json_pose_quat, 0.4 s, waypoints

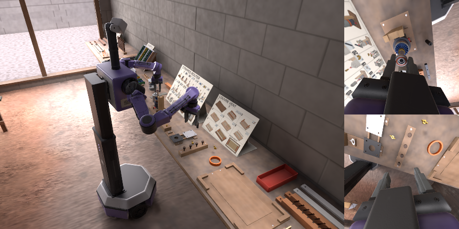R 331 -500 253, 0 0 -100, 42 -91 0, 64. L 436 116 206, 0 0 -100, -81 59 0, 31. Base. Camera -500 -1548 1131, 46 71 -52, 84 -55 -1
{"right": {"position": [0.331, -0.500, 0.253], "rotation": [0.002, 0.977, 0.212, -0.001], "gripper": 0.064}, "left": {"position": [0.436, 0.116, 0.206], "rotation": [0.002, -0.453, 0.892, 0.001], "gripper": 0.031}, "base": [0.000, 0.000, 0.000]}

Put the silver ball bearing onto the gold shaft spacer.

{"left": {"position": [0.436, 0.117, 0.168], "gripper": 0.021}}
